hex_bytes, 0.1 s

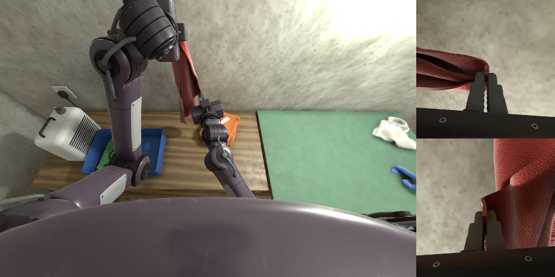R -24 453 449, -22 18 96, -97 11 -24, 3. L -92 223 455, 0 45 89, 0 -89 45, 3. Base. Head 0 60. Camera 779, 0 87 50, 100 0 0

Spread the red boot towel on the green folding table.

800800800800800800FFF800800800800800800FFC800800800800800
